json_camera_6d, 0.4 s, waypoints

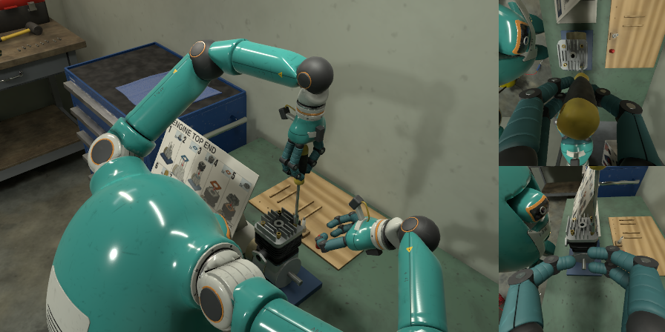R 170 149 1020, -59 10 80, 71 -41 57, 16, tips 0 -17 129, 12 16 130, -12 16 131. L 119 9 1036, -4 80 60, 80 -34 50, 15, tips 0 16 145, 12 -19 146, -12 -13 146. Base. Camera 1017, 0 -80 -60
{"right": {"position": [0.170, 0.149, 1.020], "rotation": [-0.382, -0.908, -0.173, 0.711, -0.409, 0.573], "gripper": 0.016, "thumb": [0.000, -0.017, 0.129], "index": [0.012, 0.016, 0.130], "middle": [-0.012, 0.016, 0.131]}, "left": {"position": [0.119, 0.009, 1.036], "rotation": [-0.604, -0.498, 0.623, 0.796, -0.340, 0.500], "gripper": 0.015, "thumb": [0.000, 0.016, 0.145], "index": [0.012, -0.019, 0.146], "middle": [-0.012, -0.013, 0.146]}, "base": [0.000, 0.000, 0.000]}

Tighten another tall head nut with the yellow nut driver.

{"right": {"position": [0.170, 0.149, 1.021], "rotation": [-0.382, -0.908, -0.173, 0.711, -0.408, 0.573], "gripper": 0.016, "thumb": [0.000, -0.018, 0.129], "index": [0.012, 0.016, 0.130], "middle": [-0.012, 0.016, 0.130]}, "left": {"position": [0.119, 0.013, 1.038], "rotation": [-0.651, -0.469, 0.597, 0.758, -0.366, 0.540], "gripper": 0.000, "thumb": [0.000, 0.001, 0.139], "index": [0.012, -0.002, 0.139], "middle": [-0.012, -0.007, 0.144]}, "base": [0.000, 0.000, 0.000]}
